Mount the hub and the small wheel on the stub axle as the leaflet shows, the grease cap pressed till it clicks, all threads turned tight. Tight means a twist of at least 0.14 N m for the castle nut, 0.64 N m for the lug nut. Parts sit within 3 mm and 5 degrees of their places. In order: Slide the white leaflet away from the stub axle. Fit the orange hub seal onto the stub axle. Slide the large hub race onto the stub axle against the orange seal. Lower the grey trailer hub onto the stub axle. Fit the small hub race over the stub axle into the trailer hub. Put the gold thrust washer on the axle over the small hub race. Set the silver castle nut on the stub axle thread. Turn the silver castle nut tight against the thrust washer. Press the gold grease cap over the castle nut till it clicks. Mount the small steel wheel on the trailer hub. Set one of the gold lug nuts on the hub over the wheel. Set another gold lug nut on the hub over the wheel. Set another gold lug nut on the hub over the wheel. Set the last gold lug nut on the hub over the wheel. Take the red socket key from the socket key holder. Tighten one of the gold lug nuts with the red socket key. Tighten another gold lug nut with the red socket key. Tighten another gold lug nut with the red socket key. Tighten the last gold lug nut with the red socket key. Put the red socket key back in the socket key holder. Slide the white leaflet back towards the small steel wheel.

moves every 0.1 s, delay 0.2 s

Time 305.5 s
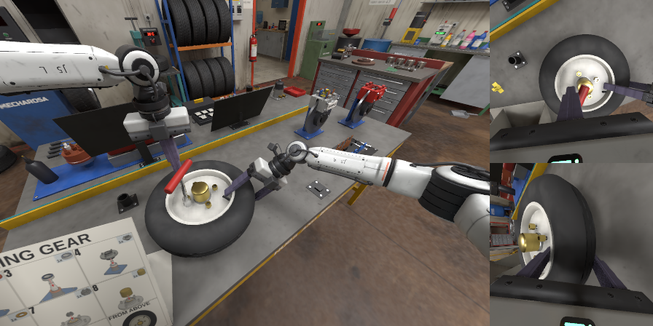C543 R494624335431572491571570509094e593558291 L456586335500600499594500534000e403509285 E500543

L513500465501492499500e494490491
L502500464500493499500
L498500477
L499500492499499500500
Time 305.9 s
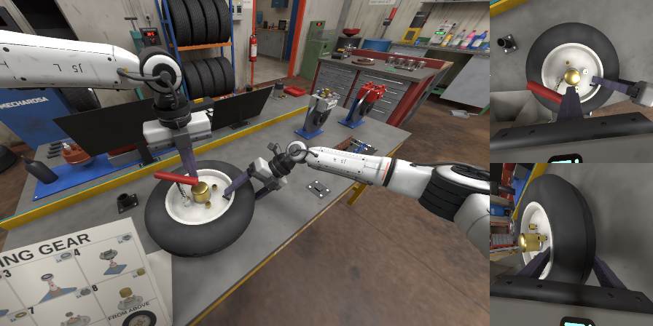C543 R493624335431572491571570510094e593558291 L465586323500600501589500545000e401505282 E500543

hold
hold
L487500489500497500500
L473500480500493500500
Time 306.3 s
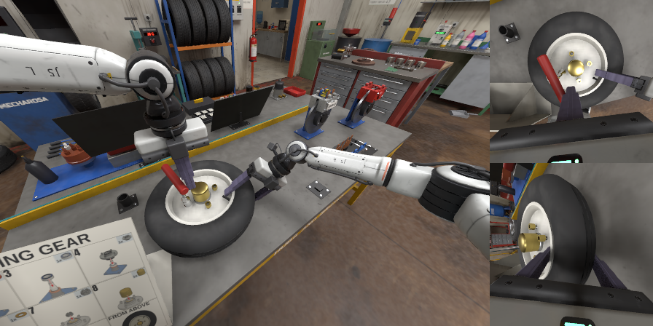C543 R493624335431572491571570510094e593558291 L465586319500600500588500547000e401505281 E500543

L464500486500492500500
L462500499500492500500
L466500514499492500500
L473500526499492500500
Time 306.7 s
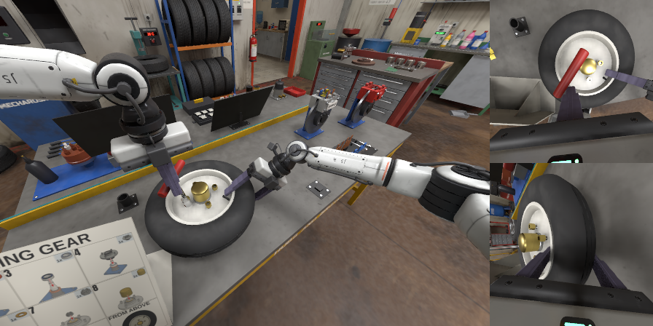C543 R494624335431572491571570510094e593558292 L453586314500600501583499555000e389507272 E500543

L487500534500493501500e508500509
L499500538500493501500e520496518
L514500534500492501500
L526500527501492500500
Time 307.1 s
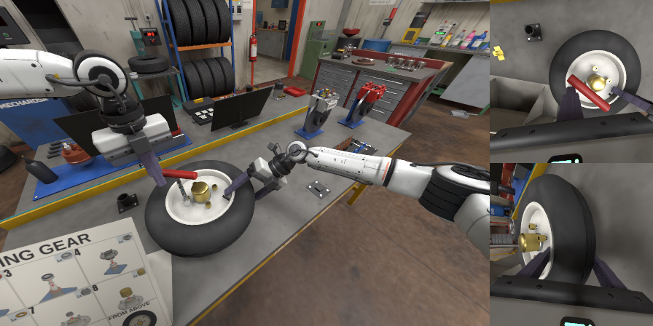C543 R494624335431572491571570510094e593558292 L444586325500600500577500564000e391508275 E500543

L535499515502492500500
L543500506503492499500
L548501494503492497500
R498496502 L553502480503493495500
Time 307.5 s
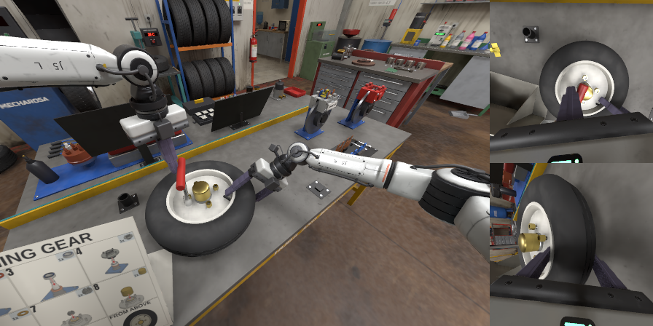C543 R495625336429570491569572507094e595560291 L452586333496600498568504574000e403506284 E500543

R502500501499500500500 L503500503499501500510 B500500500
R502500501499501501500 L501501506497506498505
L505501504500502498500
L503501499
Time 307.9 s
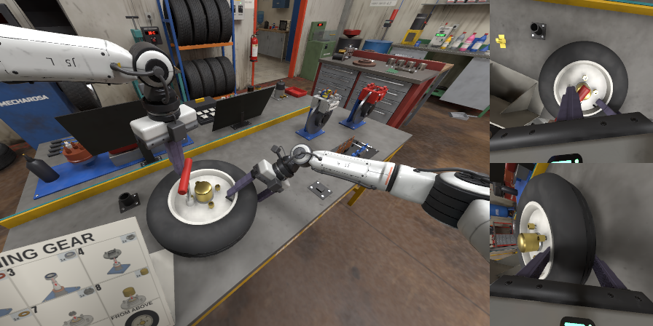C543 R495625335430570490570571508094e594559291 L452585333492600498564507577000e404505283 E500543

L500500499
R503501501 L500499499
L500499500500500500510
L500496501
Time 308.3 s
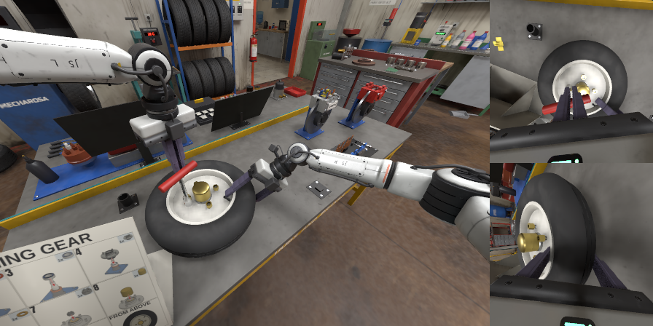C543 R494625335430571491570571508094e594559291 L453585332494600498564505576000e403505283 E500543

R503501501 L500491501
L500486501
L499485501500501500540
L500490499500510499500
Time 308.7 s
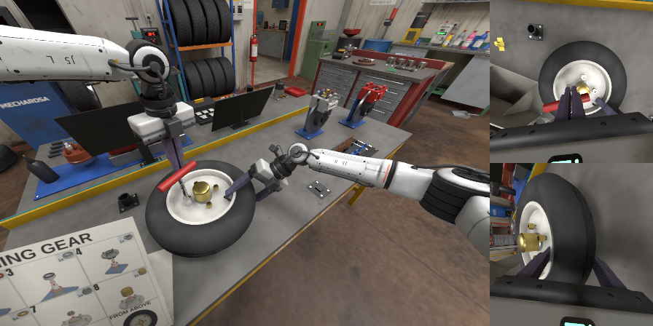C543 R494625335430571491570571508094e594559291 L453583332494600498564505576010e403505283 E500543

L501496496499522499500
L501499493499532499500
L502499492499539498500
L502500491498543498500
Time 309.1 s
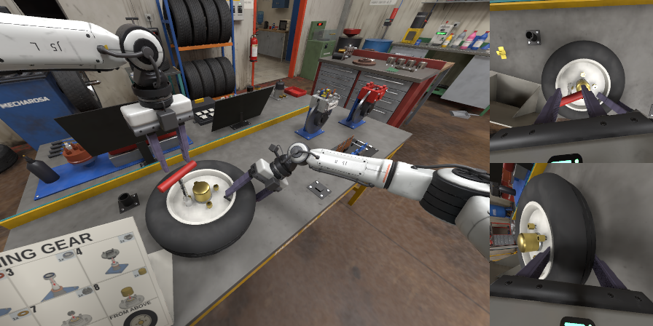C543 R494625335430571491570571508094e594559291 L453579331495600499580505559050e401505281 E500543

L502500491498544498500e492505497
L502499491499543498500e492503496
L503498491499542498500e492505496
L502499492499536498500e494506498
